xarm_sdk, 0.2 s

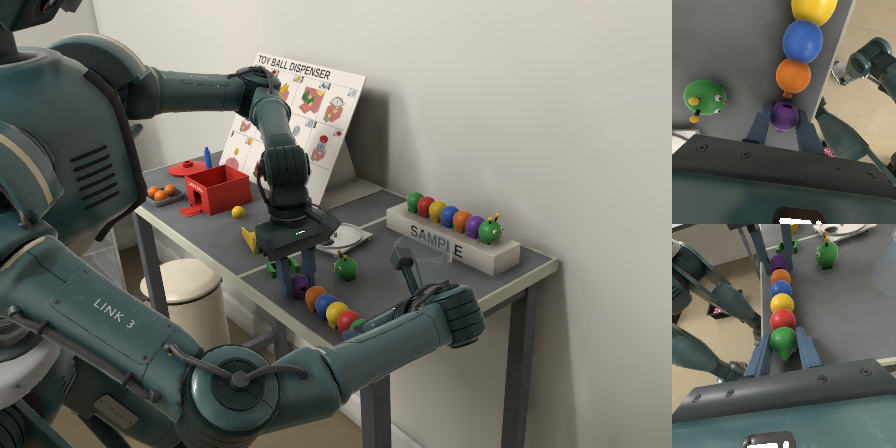R 438 -4 23, -50 68 -54, 80 60 1, 33. L 342 141 21, 1 -1 -100, -83 -55 -1, 34. Base. Camera 406 -790 574, 0 90 -43, 100 -3 -5
right.set_servo_cartesian([438.3, -3.6, 23.1, 179.3, -57.4, 127.6])
right.set_gripper_position(254)
left.set_servo_cartesian([342.2, 140.7, 20.5, -179.7, -0.7, -56.6])
left.set_gripper_position(260)
base.move(0.0, 0.0, 0.0)

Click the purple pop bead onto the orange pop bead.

right.set_servo_cartesian([438.5, -3.7, 22.1, 179.3, -57.2, 127.6])
right.set_gripper_position(0)
left.set_servo_cartesian([346.5, 137.1, 19.5, -179.7, -0.7, -57.6])
left.set_gripper_position(0)
base.move(-0.1, -0.1, 0.0)
